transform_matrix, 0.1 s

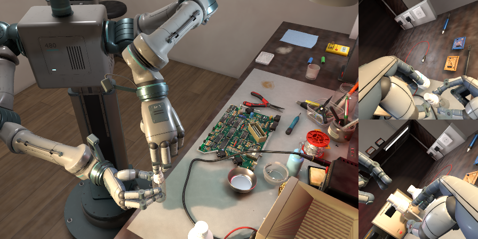R 607 285 111, 2 100 3, 100 -2 1, 25, tips 15 27 122, 24 66 123, 6 67 123, -8 29 64, -17 31 57. L 603 291 198, 0 -1 -100, -97 -26 0, 35, tips 15 -23 122, 23 -73 123, 6 -73 123, -9 -31 78, -18 -32 71. Camera 1054 306 694, -76 6 -65, 7 100 0
right matrix: -0.008 1.000 0.017 0.607 -0.028 -0.017 0.999 0.285 1.000 0.007 0.028 0.111; gripper: 0.025; thumb: 0.015 0.027 0.122; index: 0.024 0.066 0.123; middle: 0.006 0.067 0.123; ring: -0.008 0.029 0.064; little: -0.017 0.031 0.057
left matrix: 0.259 -0.966 0.000 0.603 -0.966 -0.259 -0.007 0.291 0.007 0.002 -1.000 0.198; gripper: 0.035; thumb: 0.015 -0.023 0.122; index: 0.023 -0.073 0.123; middle: 0.006 -0.073 0.123; ring: -0.009 -0.031 0.078; little: -0.018 -0.032 0.071

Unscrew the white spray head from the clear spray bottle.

right matrix: -0.007 1.000 0.019 0.607 -0.028 -0.019 0.999 0.285 1.000 0.006 0.028 0.111; gripper: 0.009; thumb: 0.018 0.053 0.113; index: 0.022 0.053 0.119; middle: 0.005 0.055 0.118; ring: -0.008 0.029 0.063; little: -0.016 0.031 0.058
left matrix: 0.259 -0.966 0.000 0.603 -0.966 -0.259 -0.007 0.291 0.007 0.002 -1.000 0.191; gripper: 0.036; thumb: 0.015 -0.022 0.122; ring: -0.009 -0.031 0.077
